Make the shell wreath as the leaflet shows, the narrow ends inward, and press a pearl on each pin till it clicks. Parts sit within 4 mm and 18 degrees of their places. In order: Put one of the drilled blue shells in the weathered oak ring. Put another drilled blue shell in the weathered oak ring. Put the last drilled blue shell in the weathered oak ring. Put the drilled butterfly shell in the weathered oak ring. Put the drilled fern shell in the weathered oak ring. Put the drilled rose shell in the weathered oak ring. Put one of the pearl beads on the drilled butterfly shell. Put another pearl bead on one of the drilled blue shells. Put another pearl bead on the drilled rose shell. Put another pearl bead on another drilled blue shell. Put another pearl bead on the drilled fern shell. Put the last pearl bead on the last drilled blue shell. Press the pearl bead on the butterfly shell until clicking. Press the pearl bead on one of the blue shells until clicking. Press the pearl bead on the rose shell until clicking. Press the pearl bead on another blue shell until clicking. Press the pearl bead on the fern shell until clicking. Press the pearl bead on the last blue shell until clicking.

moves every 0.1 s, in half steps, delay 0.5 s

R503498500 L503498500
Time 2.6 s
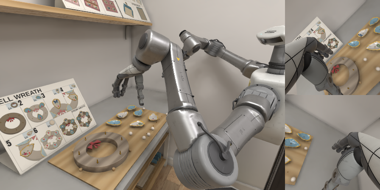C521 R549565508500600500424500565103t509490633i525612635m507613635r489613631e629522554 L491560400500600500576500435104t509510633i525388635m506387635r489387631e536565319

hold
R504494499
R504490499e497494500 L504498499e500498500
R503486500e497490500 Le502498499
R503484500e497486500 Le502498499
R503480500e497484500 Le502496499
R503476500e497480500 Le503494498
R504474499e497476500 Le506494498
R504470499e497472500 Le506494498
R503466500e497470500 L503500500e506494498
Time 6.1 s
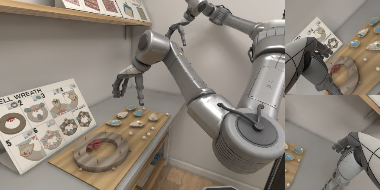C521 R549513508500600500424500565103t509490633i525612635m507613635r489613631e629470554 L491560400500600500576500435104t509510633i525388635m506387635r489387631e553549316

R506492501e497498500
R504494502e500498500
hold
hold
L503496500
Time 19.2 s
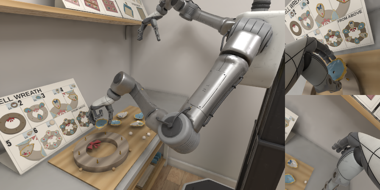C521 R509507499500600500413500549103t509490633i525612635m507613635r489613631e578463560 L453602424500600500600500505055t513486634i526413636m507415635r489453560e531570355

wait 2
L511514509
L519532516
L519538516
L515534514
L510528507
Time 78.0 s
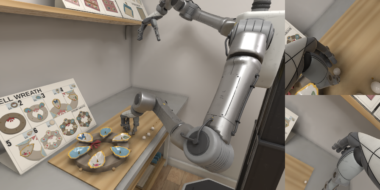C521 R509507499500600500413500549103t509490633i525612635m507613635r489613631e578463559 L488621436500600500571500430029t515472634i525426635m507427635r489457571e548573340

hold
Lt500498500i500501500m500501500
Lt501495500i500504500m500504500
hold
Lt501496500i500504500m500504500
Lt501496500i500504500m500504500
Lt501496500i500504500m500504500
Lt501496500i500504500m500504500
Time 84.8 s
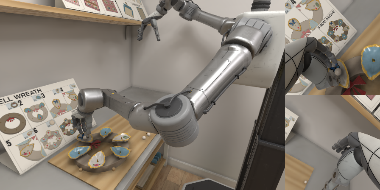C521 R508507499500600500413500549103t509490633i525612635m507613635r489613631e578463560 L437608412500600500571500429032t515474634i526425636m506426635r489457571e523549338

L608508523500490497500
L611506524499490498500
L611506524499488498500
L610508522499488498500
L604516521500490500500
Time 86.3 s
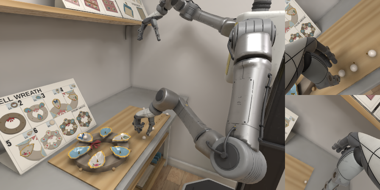C521 R509507499500600500413500549103t509490633i525612635m507613635r489613631e578463559 L505615426500600500586500450030t515472634i526426636m506426635r489457571e565576334

L505530506
L505532504
L504524502
L503514500
L503506500
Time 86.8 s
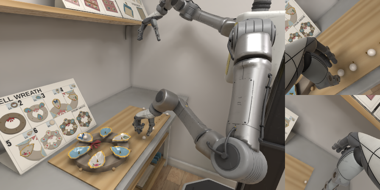C521 R509507499500600500413500549103t509490633i525612635m507613635r489613631e578463559 L505616426500600500586500450030t515472634i526426636m506426635r489457571e565576334

hold
hold
hold
Lt500497500i500505500m500503500
Lt501496500i500506500m500505500
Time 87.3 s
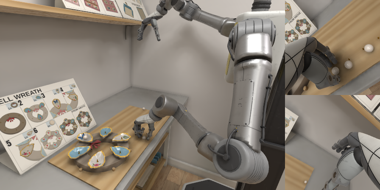C521 R509507499500600500413500549103t509490633i525612635m507613635r489613631e578463559 L505623427500600500586500450030t515472634i526426636m506426635r489457571e568578335

Lt501496500i500506499
Lt501496500i500507499m500505500
Li500506500m500505500
Lt500497500m500505500
Lt501497500i499504500m500505500
Lt500499500i499502500m500505500
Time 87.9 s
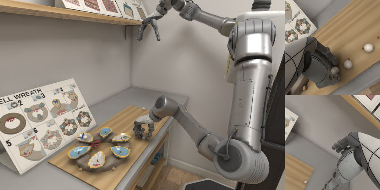C521 R509507499500600500413500549103t509490633i525612635m507613635r489613631e578463559 L505623427500600500586500450023t515469634i526431636m506430635r489457571e568578336

Lt500496499i499503499m500501499
Lt501490497i499505498m500503497r500499497
Lt501485495i499507497m500505496r500500497
Lt501486496i499506498r500500497
L503484500t500491498i499505499m500504499r500500497
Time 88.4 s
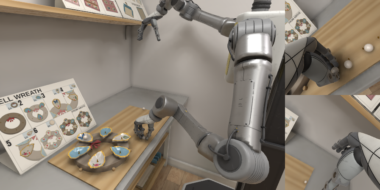C521 R509507499500600500413500549103t509490633i525612635m507613635r489613631e578463559 L505623427500600500586500450013t516466634i526437636m506436636r489457571e568578336

L503456500t500492498r500500497
L495434496500496500500t500492498i499506498r500500497e467484495
L480424490500492500500t500492498r500499497
L457436474500486500500t500490497m500504498r500499497
L431462459500478500500t500488496i498506498m500505498r500499497
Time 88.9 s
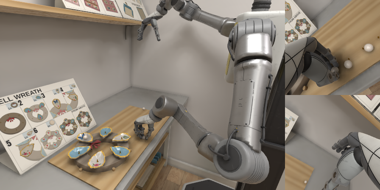C521 R509507499500600500413500549103t509490633i525612635m507613635r489613631e578463559 L505623427500600500586500450010t516464634i526438635m507437634r489457568e568578336

L415482450500472500500t500487496r500499498
L410490447498470501500t500487496i498507497
L410492447498468501500t500488496r500499499
L410492447498468501500t500488496r500499499
L410492444498468501500t500488496e464490511
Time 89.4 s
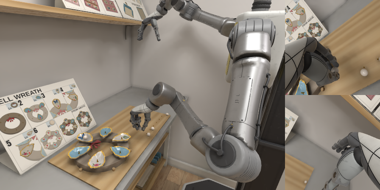C521 R509507499500600500413500549103t509490633i525612635m507613635r489613631e578463559 L498607423500600500590500457010t516465634i526438635m507437635r489455563e561574334

L410492444500468503500t500488496i499507498e462490512
L410492447500470503500t500488496
L410494447498470501500t500488497
L410492447498468501500t500488497
L410492447498468504500t500488497
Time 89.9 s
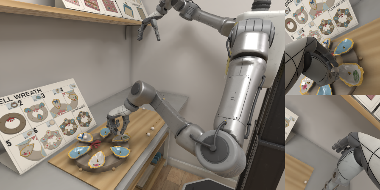C521 R509507499500600500413500549103t509490633i525612635m507613635r489613631e578463560 L473605408501600500599499484010t516464634i526438635m507437635r489454560e554572335

L425500453498474504500t500488496
L449514467498482501500t500488496
L476518483498490501500t500488496
L491510494t500488496
L499502498500498503500t500488496
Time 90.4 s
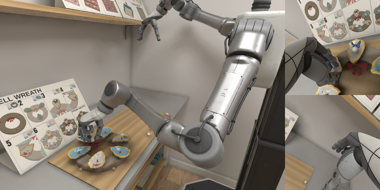C521 R509507499500600500413500549103t509490633i525612635m507613635r489613631e578463560 L448604392501600501599499514010t516464634i526438636m507437635r489454560e543569339

Lt500488496
Lt500488496
L503498500498500501500t500488496
Lt500488496
L503498500t500488496
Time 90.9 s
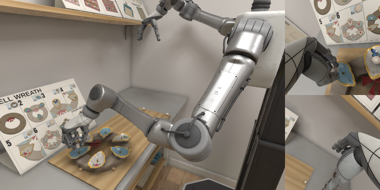C521 R509507499500600500413500549103t509490633i525612635m507613635r489613631e578463560 L438607386500600500597500525010t516464634i526438636m507437635r489454560e537568344

L501504504t500488497
L500516510t500488497
L501522512t500488497e494504512
L501522509t500488496
L501516504t500488496
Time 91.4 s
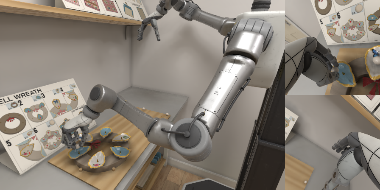C521 R509507499500600500413500549103t509490633i525612635m507613635r489613631e578463560 L438607386500600500597500526010t516464634i526438636m507437635r489454560e537569344

L503512500t500488496
L503510500t500488496
Lt500488496
Lt499488496
Lt499488496
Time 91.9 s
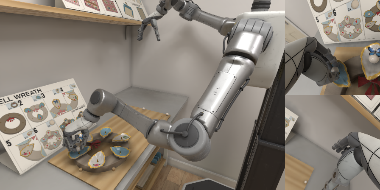C521 R509507499500600500413500549103t509490633i525612635m507613635r489613631e578463560 L437612388500600500597500526010t516464634i526438636m507437635r489454560e537570346

Lt499488496
R503498500 L504502499t499488496
L504496499t499488496
L504490499t499488497
L507484500t499488497
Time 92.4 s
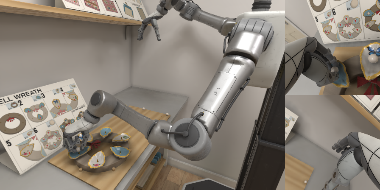C521 R509507499500600500413500549103t509490633i525612635m507613635r489613631e578463559 L437613388499600500597501526010t516464633i526438636m507437635r489454560e537570346

L507484500t499488497
Lt499488496
Lt499488496
Lt499488496
Lt499488496
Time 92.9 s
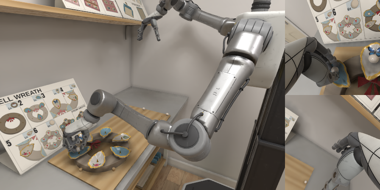C521 R508507499500600500413500549103t509490633i525612635m507613635r489613631e578463559 L437612388500600500597500526010t516464633i526438636m507437635r489454560e537570346

L503500500t499488496
L503506500t499488496
L504512499t499488496
L503514500t499488496
L503510500t499488496
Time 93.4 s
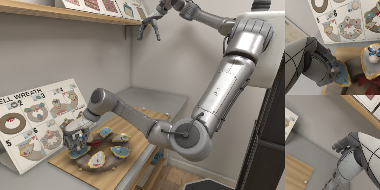C521 R509507499500600500413500549103t509490633i525612635m507613635r489613631e578463560 L438611388500600500597500526010t516464634i526438636m507437635r489454560e537570345

Lt499488496
Lt499488496
Lt499488496
Lt499488496
Lt499494499i499504499m500503499
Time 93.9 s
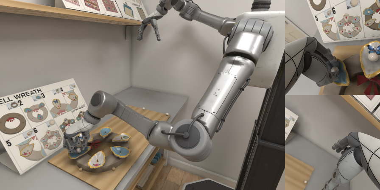C521 R509507499500600500413500549103t509490633i525612635m507613635r489613631e578463560 L438614388500600500597500526010t516464634i526438636m507437635r489454560e538571346

Lt500500501i500501500m500501500
L503496500t500501500i500499500m500499500
hold
Lt500500499i500498500m500498500
hold
Lt499505500i500494500m500494500r500500501
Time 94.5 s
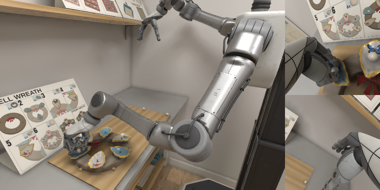C521 R509507499500600500413500549103t509490633i525612635m507613635r489613631e578463560 L438614388500600500597500526010t516464634i526438636m507437635r489454560e538571346

Lt499508500i500488499m500491500r500502505
Li499490499r500501506
Lt500503500i499493500m500496500r500501506
Lr500501506
Lt500501501
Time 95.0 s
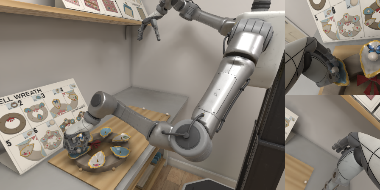C521 R509507499500600500413500549103t509490633i525612635m507613635r489613631e578463560 L438614388500600500597500526014t516466634i526436636m507435635r489454560e538571346

Lr500501503
hold
L503484500t500496499i500502500m500502499
L504458502t500494499i500503500m500503499r500500497
L521448512500502500500t500501500i500501500m500499500r500500501
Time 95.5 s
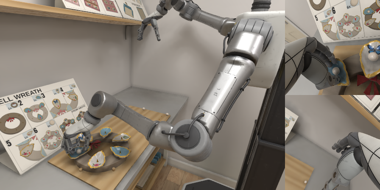C521 R509507499500600500413500549103t509490633i525612635m507613635r489613631e578463560 L438614388500600500597501526030t515472634i525426635m507426635r489456568e538571346

L548456529500504500500m500498501r500500501
L572472542500506500500m500498501e519508492
L583488551500508500500
L588500555499508498500
L590504556500508497500
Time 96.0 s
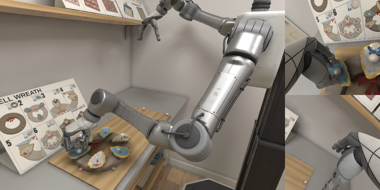C521 R509507499500600500413500549103t509490633i525612635m507613635r489613631e578463560 L438610388500600500597500526025t515469634i525427635m507428634r489457570e537570345

L590504553500510497500
L590504553500510500500e531522509
L591504555500508500500e529522513
L591504555500508497500e528524519
L590504556500508497500e528524522
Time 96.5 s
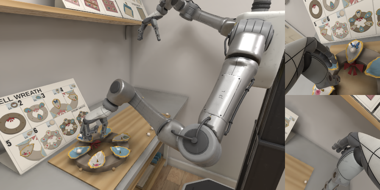C521 R509507499500600500413500549103t509490633i525612635m507613635r489613631e578463560 L456604399499600500598501520030t515472634i525426635m507426635r489457571e544573344

L590504556499510498500e528524525
L590504556499510498500e528526529
L590504553502508499500e529526531
L587510553502508499500e529524531
L583522551499508498500e531522529
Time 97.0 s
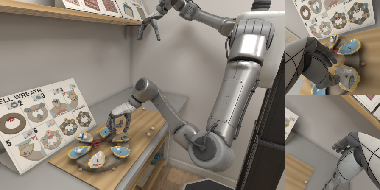C521 R509507499500600500413500549103t509490633i525612635m507613635r489613631e578463559 L479605413499600500599501512030t515472634i525426635m507426635r489457571e554580346

L564532538499506498500e530516521
L535540522e523508505
L515536507e514504499
L506520501
L503506500
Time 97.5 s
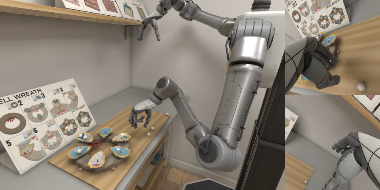C521 R509507499500600500413500549103t509490633i525612635m507613635r489613631e578463559 L503607428499600500600501504030t515472634i525426635m507426635r489457571e563586353

hold
hold
hold
hold
hold
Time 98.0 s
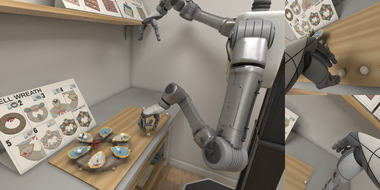C521 R509507499500600500413500549103t509490633i525612635m507613635r489613631e578463559 L512616434500600499600500502030t515472634i525426635m507426635r489457571e569589355

L500500497
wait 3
L504514505
L503530508
L502532506
L502526503
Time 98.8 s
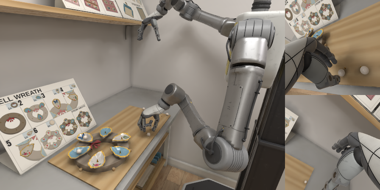C521 R509507499500600500413500549103t509490633i525612635m507613635r489613631e578463559 L511616433500600500600500502030t515472634i525426635m507426635r489457571e569589355

L503514500
L503506500
hold
hold
hold
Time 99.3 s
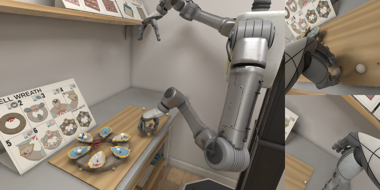C521 R509507499500600500413500549103t509490633i525612635m507613635r489613631e578463559 L511622435500600499600500502030t515472634i525426635m507426635r489457571e570589355

Lt501496500i500503500m500504500
L502498499t501495500i500505500m500505500
Lt501495500m500505500
Lt501496500i500505500m500505500
Lt501497500i500505500m500505500
Lt501497500i500505500m500505500
Lt501496500i500505500m500506500
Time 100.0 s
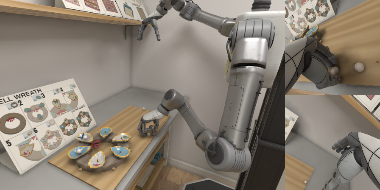C521 R509507499500600500413500549103t509490633i525612635m507613635r489613631e578463559 L512623435500600500600500502029t515472634i525427635m507427635r489457571e571589355

Lt500501500i500505500m500506500
Lt500497499i500502499m500502499
Lt501490497i499503498m500503497r500500498
Lt502485496i499503498m499503497r500500497
Lt501490497i499503499r500500497
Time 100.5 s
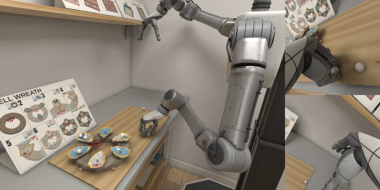C521 R509507499500600500413500549103t509490633i525612635m507613635r489613631e578463559 L512623435500600500600500502014t516466634i525435635m507435636r489457571e571589355

L503484500t501491498i499505499m500505498r500500497
L503456500t500492498m500505498r500500497e482498506
L495434494500504500500t500492498i499506498r500500497
L484424482500512500500t500491497r500500497
L466438463500522500500t501489497i499506498m500505498r500499497
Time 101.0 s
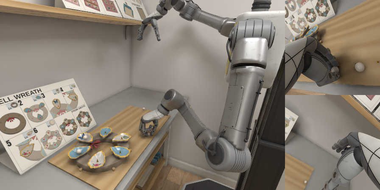C521 R509507499500600500413500549103t509490633i525612635m507613635r489613631e578463559 L511623435500600500600500502011t516464634i525436635m507437635r489456570e571589355

L445462441500536500500t500491497i499505498m500504498r500499497e452438409
L432482426499546498500t500489497i499506498m500505498e454412381
L427490419500548500500t500488496i499507498r500499498e462396379
L429492418501548502500t501487496m500506498e468386387
L430492420501548502500t500487496r500499499
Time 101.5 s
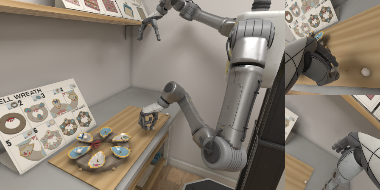C521 R509507499500600500413500549103t509490633i525612635m507613635r489613631e578463559 L510611433500600500600500498011t516464634i525436635m507437635r489456565e566588353

L428492421502548499500t500488496r499499499
L426492420502548499500t500488496
L426492420503548500500t500487496
L427494419503548500500t500488496
L428492421500544500500t500488496
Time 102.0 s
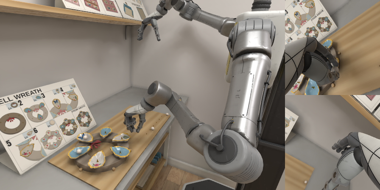C521 R509507498500600500413500549103t509490633i525612635m507613635r489613631e578463559 L492606414500600499591500458010t516463634i526437635m507437635r489455561e556564325

L431490421500540500500t500488496e437396516
L437492429501536502500t500488496e461462518
L456502453501526502500t500488496e482516516
L476514470500518500500t500488496
L488512484500510500500t500488496
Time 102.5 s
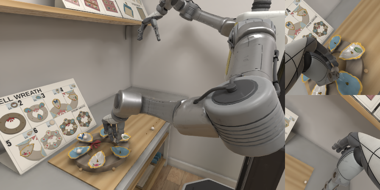C521 R509507499500600500413500549103t509490633i525612635m507613635r489613631e578463560 L473605393501600500562499422010t516463634i526437635m507437635r488454560e543527310

L498506494t500488496
L502500499t500488496
Lt500488496
Lt500488496
Lt500488496
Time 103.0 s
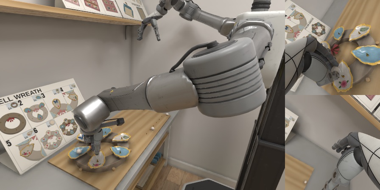C521 R509507499500600500413500549103t509490633i525612635m507613635r489613631e578463560 L458606377500600500537500407010t516463634i526437635m507438635r488454560e534517313

L504500499t500488496
L510512500t500488496
L514522502t500488496i498508497
L511522502t500488496
L507518500t500488496
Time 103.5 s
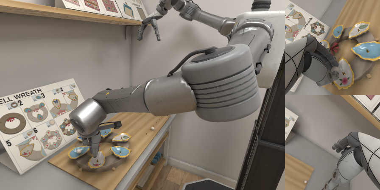C521 R509507499500600500413500549103t509490633i525612635m507613635r489613631e578463560 L458607377500600500536500407010t516463634i526437635m507438635r488454560e533518313

L504514499t500490497i499506498m500504498
L503512500t500492498i499505499m500503499
Lt500492498i499505498
L503500500t500492498
Lt500491498
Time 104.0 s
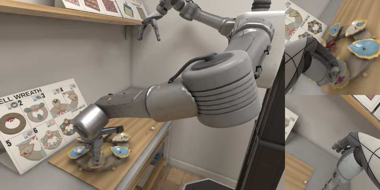C521 R509507499500600500413500549103t509490633i525612635m507613635r489613631e578463560 L459612377500600500536500407010t516464634i525437635m507438635r488454560e534521313

Lt500491497
Lt500494498i499504499m500503499
Lt500498500i500501500m500501500
L503496500t500501500i500499500m500499500
hold
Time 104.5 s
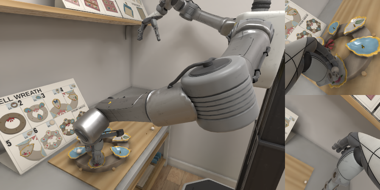C521 R509507499500600500413500549103t509490633i525612635m507613635r489613631e578463560 L459614377500600500536500407011t516464634i526437635m507437635r488454560e534523314

Lt500501500i500499500m500499500
Lt500501500i500499500m500499500
Lt499503500i500497500m500496500
Lt499507500i500492500m500489500r500501504
Lm500488499r500501506
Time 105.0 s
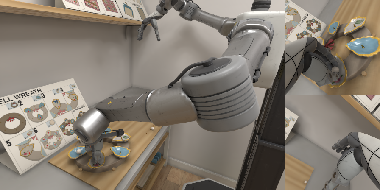C521 R509507499500600500413500549103t509490633i525612635m507613635r489613631e578463560 L459614376500600500536500407013t516465634i526436635m507436636r488454560e534523314

Lt499504500m500493500r501501506
Lm500496500r501501506
Lm500497501r501501505
Lt500502500r500501504
hold
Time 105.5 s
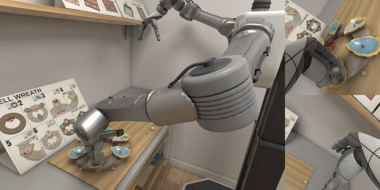C521 R509507499500600500413500549103t509490633i525612635m507613635r489613631e578463560 L459614376500600500536500407024t515470634i526430635m507430635r488455562e534523314

L503490500m499498502
L504466502t500502501
L511448512t500500501
L531450537t500499500m500502499
L553468560m501502499
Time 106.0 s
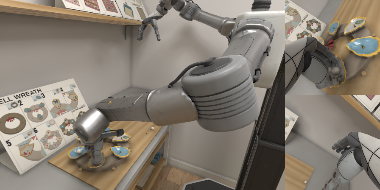C521 R509507499500600500413500549103t509490633i525612635m507613635r489613631e578463560 L459614376500600500536500407029t515472634i526427635m507426634r489456571e534523314

L565486577500498500500
L570498583
L571502585500498500500
L571502585500496500500
L570502583
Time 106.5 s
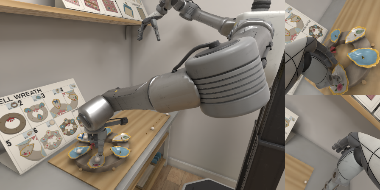C521 R509507499500600500413500549103t509490633i525612635m507613635r489613631e578463560 L464605382500600500536500407030t515473634i526427635m506425636r489456571e535516312

L570502583503498500500
L571504585503498500500
L571504585501498502500
L570502583500498500500
L570502583500498500500
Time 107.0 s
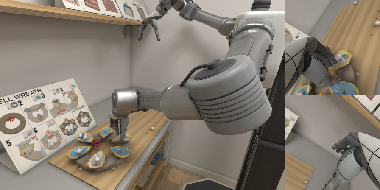C521 R509507499500600500413500549103t509490633i525612635m507613635r489613631e578463560 L482605404500600499539499408030t515472634i526427635m507426635r489456571e537523312

L570502583500498500500
L570506583500498500500
L567514580500498500500
L560524570500498500500
L538536546
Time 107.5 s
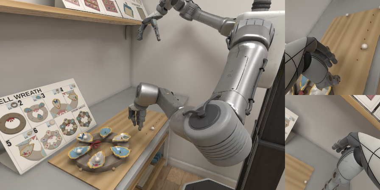C521 R509507499500600500413500549103t509490633i525612635m507613635r489613631e578463560 L500606427500600500541500409030t515472634i526427635m507426635r489456571e540546320

L518542519
L508528504
L503512500
hold
hold
